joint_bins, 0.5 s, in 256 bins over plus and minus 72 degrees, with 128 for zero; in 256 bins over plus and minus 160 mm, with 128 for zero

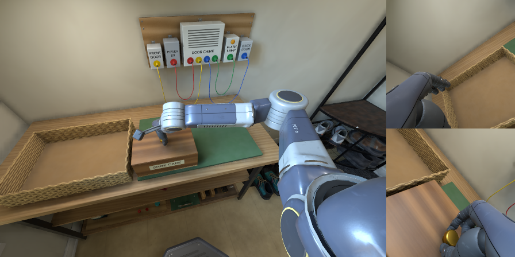R joints 25 87 -92 98 53 -69 64, 518 -16 131, 0 0 -100, 96 28 0, 9, tips 16 30 124, 16 64 125, 7 45 63, -10 42 56, -22 42 51. L joints 74 97 -48 89 86 -96 16, 470 388 374, 0 0 -100, -100 0 0, 96, tips 15 12 123, 21 -106 124, 4 -106 125, -13 -107 122, -28 -104 102. Torso joints 524. Base. Head -17 46. Camera 111 -22 606, 66 -20 -72, -29 -96 0

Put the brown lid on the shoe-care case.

130 139 139 130 142 120 123 72 128 115 128 128 142 128 128 127 132 128 126 131 128 128 131 128 129 128 127 129 128 128 255 128 128 128 128 128 128 128 128 128 128 128 128 128 128 128 126 128 128 128 128 128
